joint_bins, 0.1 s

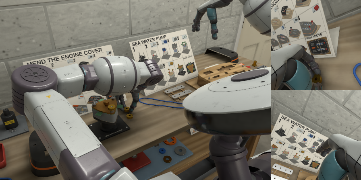R joints 141 59 -62 95 79 -99 32, 752 -379 344, 0 0 -100, 100 0 0, 119, tips 21 -12 152, 30 128 154, 6 128 154. L joints 145 23 -105 106 72 -101 124, 753 21 25, 2 4 -100, -71 -70 -4, 20, tips 22 -36 153, 34 -77 154, 9 -76 154. Torso joints 268. Camera -56 305 632, 80 -33 -51, -39 -92 -2

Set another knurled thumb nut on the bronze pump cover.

128 128 128 128 128 128 128 255 128 128 128 128 128 128 128 128 128 132 128 130 126 133 125 127 12 128 128 128 128 128 128 128 128 128 127
